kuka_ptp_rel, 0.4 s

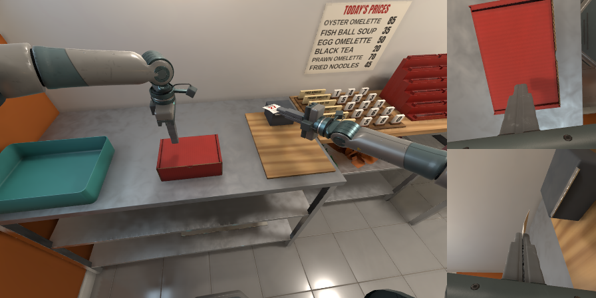R joints 51 64 -68 97 -126 -1 -72, 760 -331 971, 83 53 -17, -14 -10 -98, 0. L joints 102 23 -108 91 99 -77 -25, 651 98 961, 3 1 -100, -100 0 -3, 0. Torso joints 702. Base. Head -7 46. Camera 136 -12 1428, 69 -9 -72, -13 -99 0

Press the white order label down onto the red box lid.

R: PTP_REL {A1 21.95, A2 -1.97, A3 -29.45, A4 -1.13, A5 -6.25, A6 -11.88, A7 11.50}
R: GRIP(0.0)
L: PTP_REL {A1 0.09, A2 0.00, A3 0.04, A4 -0.01, A5 0.09, A6 -0.09, A7 -0.03}
L: GRIP(0.5)
SET_torso({t1 -1.2})
